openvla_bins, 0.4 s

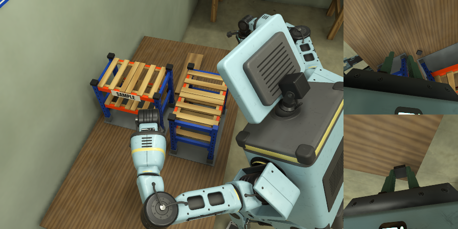R 420 -384 1645, 5 57 82, -18 -80 57, 28. L -70 135 1090, 4 58 82, -53 -68 51, 35. Base. Camera 1198, -4 -57 -82

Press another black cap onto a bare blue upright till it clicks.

128 122 119 128 128 128 0 128 128 128 128 128 128 80 128 128 128
